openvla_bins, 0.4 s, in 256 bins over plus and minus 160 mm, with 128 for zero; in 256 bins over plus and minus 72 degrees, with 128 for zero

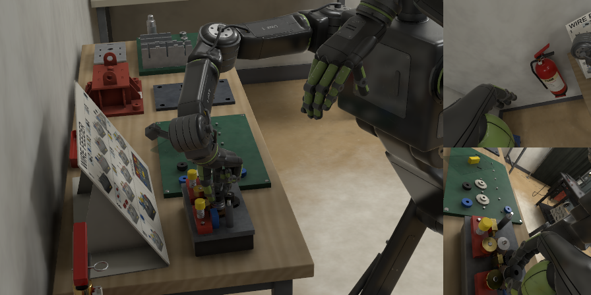R -10 98 1509, 5 88 46, 50 -42 75, 17, tips 16 31 124, 24 62 125, 6 64 125, -10 41 58, -21 41 52. L 188 -81 1166, 4 88 47, 85 -28 45, 96, tips 15 12 123, 21 -106 124, 4 -106 125, -13 -107 122, -28 -104 102. Base. Camera 1766, -4 -88 -47

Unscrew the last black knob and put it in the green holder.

128 128 126 124 51 86 5 128 133 127 128 125 128 128 127 127 127 128 127 128 128 128 128 128 128 128 128 128 255 128 128 128 128 128 128 128 128 128 128 128 128 128 128 128 128 128 128
